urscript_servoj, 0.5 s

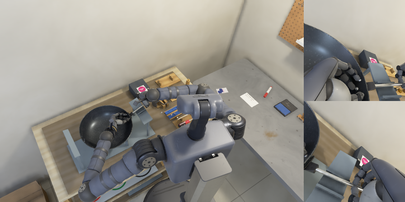R joints 73 5 -79 98 40 -97 72, 504 85 214, -3 -9 -100, 98 17 -5, 0, tips 17 39 106, 19 54 108, 6 45 63, -10 43 56, -22 42 51. L joints -16 61 -6 123 63 -22 73, 468 223 185, 24 -89 -39, -94 -32 15, 18, tips 15 -27 124, 24 -67 125, 3 -55 126, -10 -40 66, -21 -39 59. Torso joints 731. Base. Camera -417 386 1478, 58 -22 -78, -33 -94 2
servoj([1.2755, 0.0910, -1.3732, 1.7068, 0.6921, -1.6973, 1.2527]) # right
rq_move(255) # right
set_thumb([0.017, 0.039, 0.106]) # right
set_index([0.019, 0.054, 0.108]) # right
set_middle([0.006, 0.045, 0.063]) # right
set_ring([-0.010, 0.043, 0.056]) # right
set_little([-0.022, 0.042, 0.051]) # right
servoj([-0.2722, 1.0603, -0.0999, 2.1410, 1.0972, -0.3773, 1.2704]) # left
rq_move(207) # left
set_thumb([0.015, -0.027, 0.124]) # left
set_index([0.024, -0.067, 0.125]) # left
set_middle([0.003, -0.055, 0.126]) # left
set_ring([-0.010, -0.040, 0.066]) # left
set_little([-0.021, -0.039, 0.059]) # left
set_torso([0.731])
set_base([0.000, 0.000, 0.0000])

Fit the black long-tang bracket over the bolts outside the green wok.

servoj([1.2744, 0.0890, -1.3732, 1.7078, 0.6912, -1.6974, 1.2559]) # right
rq_move(254) # right
set_thumb([0.023, 0.066, 0.082]) # right
set_index([0.026, 0.027, 0.082]) # right
set_ring([-0.010, 0.044, 0.056]) # right
set_little([-0.021, 0.042, 0.051]) # right
servoj([-0.2708, 1.0581, -0.1008, 2.1411, 1.0952, -0.3784, 1.2711]) # left
rq_move(206) # left
set_thumb([0.015, -0.027, 0.125]) # left
set_index([0.023, -0.066, 0.125]) # left
set_middle([0.003, -0.055, 0.125]) # left
set_ring([-0.010, -0.040, 0.067]) # left
set_base([0.000, 0.000, 0.0001])
